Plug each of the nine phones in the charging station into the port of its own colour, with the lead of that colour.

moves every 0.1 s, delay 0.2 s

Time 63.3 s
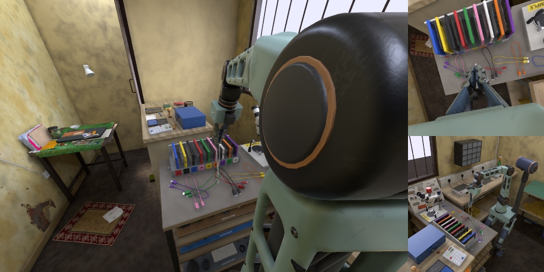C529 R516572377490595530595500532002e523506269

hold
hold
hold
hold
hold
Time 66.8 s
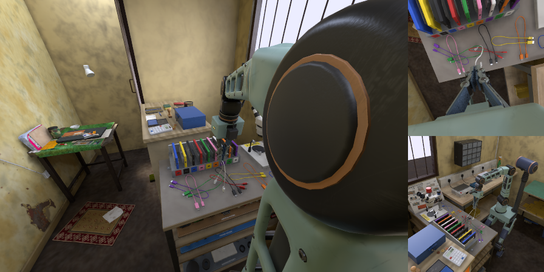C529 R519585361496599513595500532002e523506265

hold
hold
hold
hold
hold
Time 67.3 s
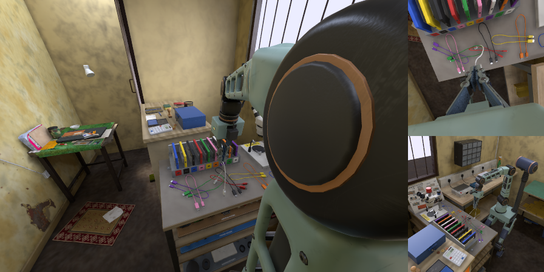C529 R519585361496599513595500532002e523506265

hold
hold
hold
hold
hold
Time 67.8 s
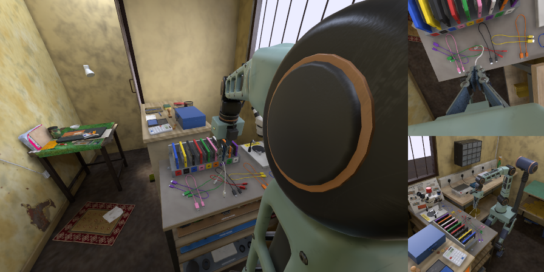C529 R519586361496599513595500532002e523506265

hold
R503500502
R506500504
R505502505501500498500
R500506504502500497500
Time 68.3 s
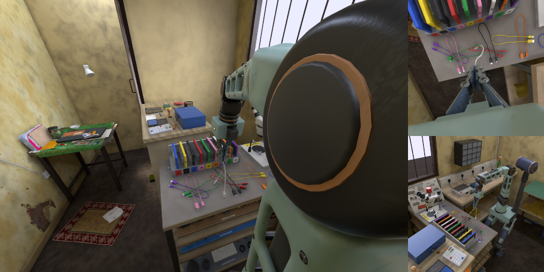C529 R520585362496599513595500532002e523506266

R488511500502500494500
R476515496502500493500
R467518493503500493500
R463520490503500494500
R462523489502500496500
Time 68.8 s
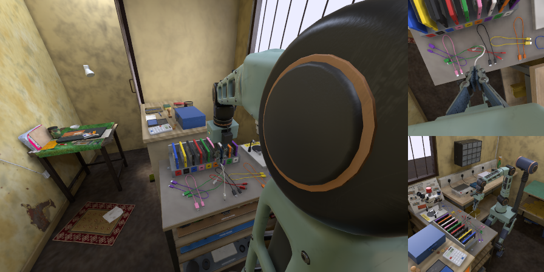C529 R514591362505599516594490531002e522506265

R462527489500500498500
R463533489
R466536490
R469538490500500503500
R472540491499500505500
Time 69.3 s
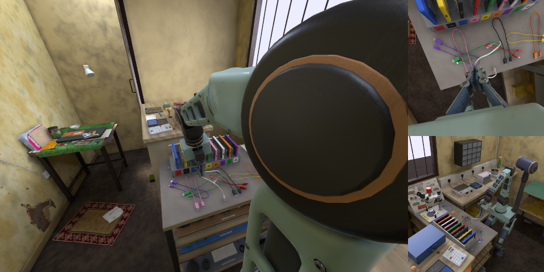C529 R494606356511598518594484531002e520507271

R477539492498500506500
R482538494498500506500
R486534495499499506500e501504522
R490527496499499505500e502504519
R495518498499500503500
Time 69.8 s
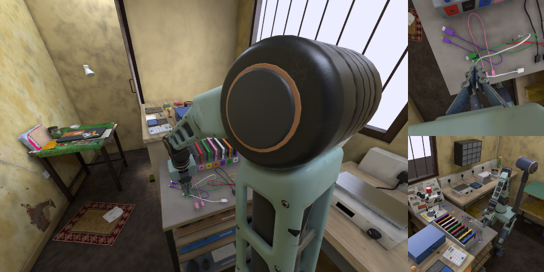C529 R481627352504599515595492531002e519508283

R496511499499500502500
hold
hold
hold
hold
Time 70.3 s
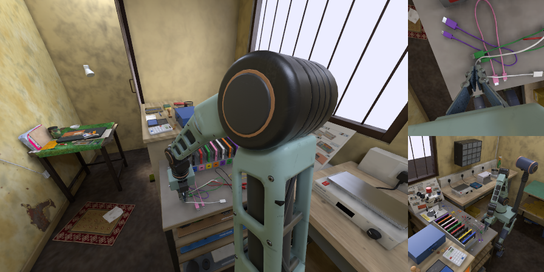C529 R479635351499599514595496532002e519509287

hold
hold
hold
hold
hold
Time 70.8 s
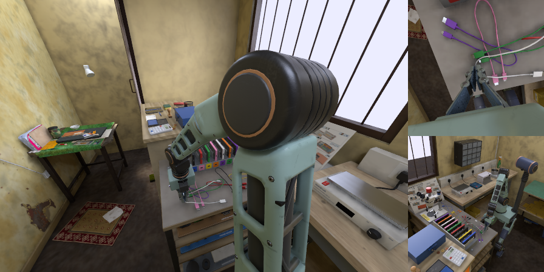C529 R479634351499599514595496532002e519509287

hold
hold
hold
hold
R500501500500500500532
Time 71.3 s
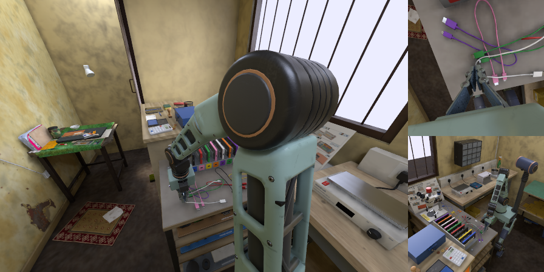C529 R479634351499599514595496532002e519509287

hold
R500500500
hold
hold
hold
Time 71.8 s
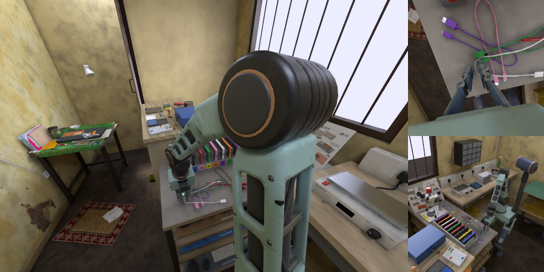C529 R479635351499599514595496532032e519509287

hold
hold
R500499500
R500495499
R500488499
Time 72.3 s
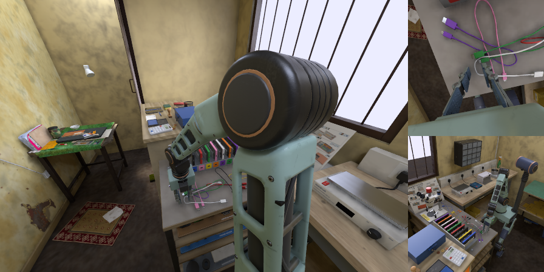C529 R479634351499599514595496532034e519509287

R500477499
R501468498
R502461498500501500500
R507463501499504500486
R518470507498511499500
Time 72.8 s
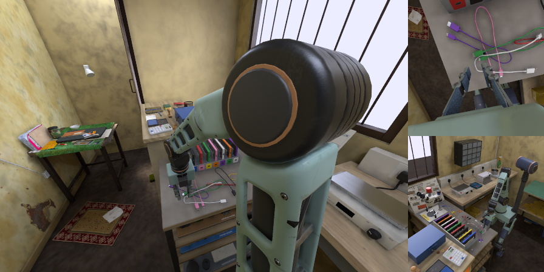C529 R479623351499599514595496532034e519507276

R532483513496518498500
R546495519495525497500
R555502523496530497500
R558505524497532497500
R558505523498532497500
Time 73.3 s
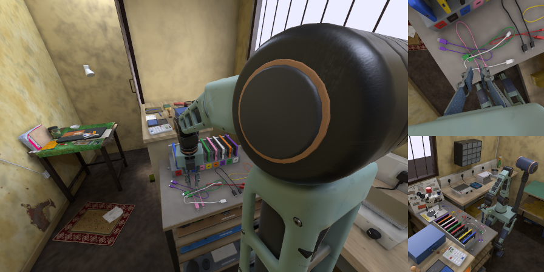C529 R495612357505600508600495500020e521507278

R559505523499532496500
R560505522501531496500
R560505522502530496500
R559505521503529495500
R560505522504528495500
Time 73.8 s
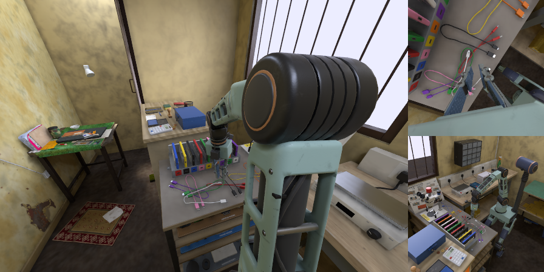C529 R527615369513599500583489445020e527510291

R559505521505527495500e514509520
R559505520506526495500e515510520
R559505520507525494500e513510519
R559504520507524494500
R557505519508522494500
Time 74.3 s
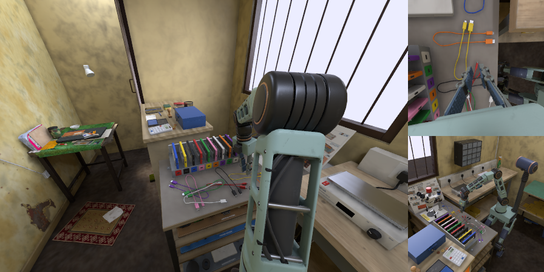C529 R560617380521598499542490410020e534516302

R551508516508518494500
R541509513506514495500
R524510508504509496500
R511508504
hold
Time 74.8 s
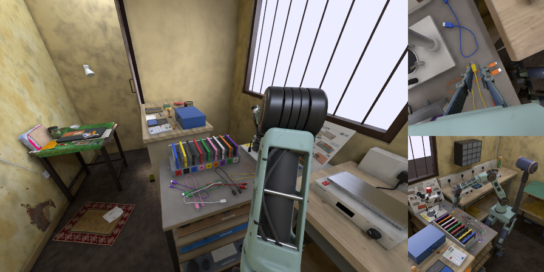C529 R586621388530595501508498400020e539522312

R500500501501500500500
hold
hold
hold
R501505501500499500500
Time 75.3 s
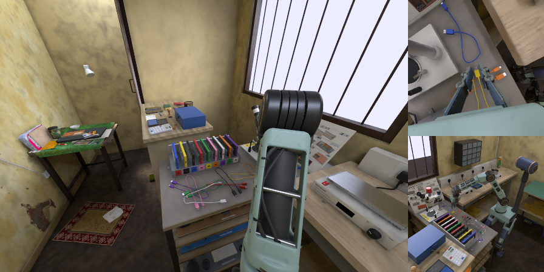C529 R588622389531595502506500400020e539522312

R503511502500498500500
R505518503500497500500
R506522503500497500500
R506522503500498500500
R505518502
R504512501500499500500
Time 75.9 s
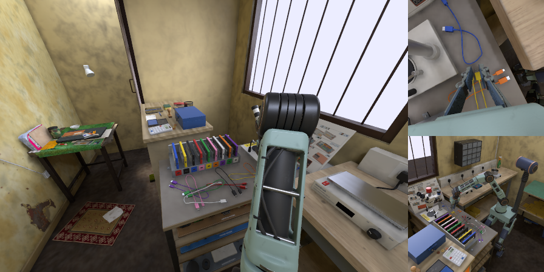C529 R590630390531595503510500400020e541525316

R503508500
R501505500
R498502500
R495501499
R492501499
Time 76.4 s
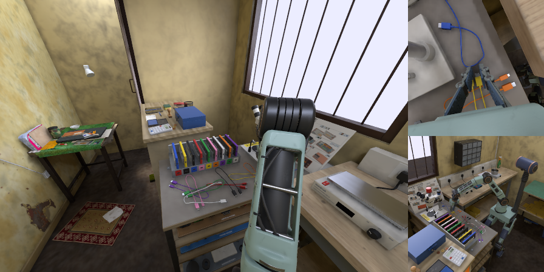C529 R592635391531595503511500401020e542527318

R489501499
R488501499
R487501499
R488501499
R489502499
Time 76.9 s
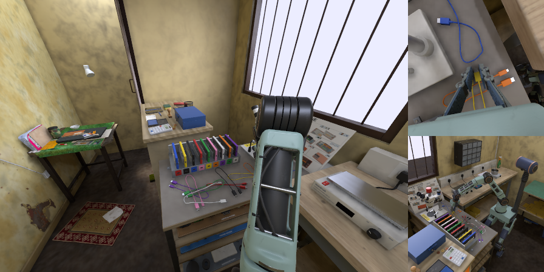C529 R587635390531595503511500401020e540525317

R490502499
R492503499e501500499
R495504500
hold
R498504500500500501490
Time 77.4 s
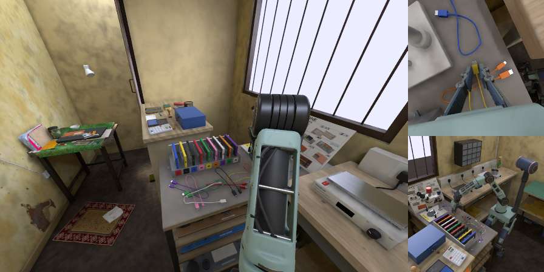C529 R583635390532595503511500401020e538525316

R498504500500500501490
R498504500500500501490
R498503501500500500484
hold
R498503501500500501500
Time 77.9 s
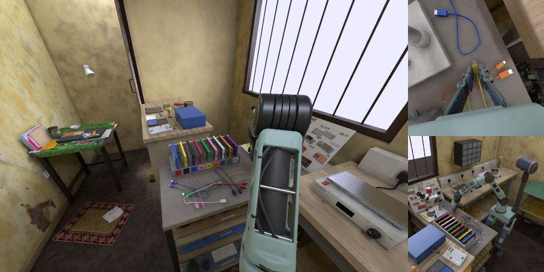C529 R583635390532595503511500401015e538524316

hold
hold
hold
hold
R499497501
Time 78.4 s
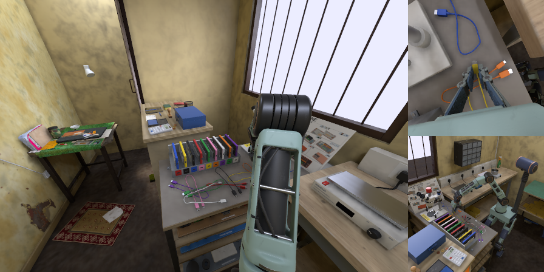C529 R583635390532595503511500401015e538524316

R498490500500499501500
R493479498499494500500
R484472497498487499500
R469470496496478499500
R457474494495470499500
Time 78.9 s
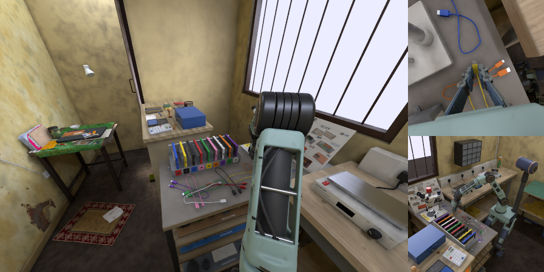C529 R580630389531595504517499402015e537521311

R450480494495464500500
R446485494495460502500
R443490496496458503500
R442495498497457504500
R443500501499456504500
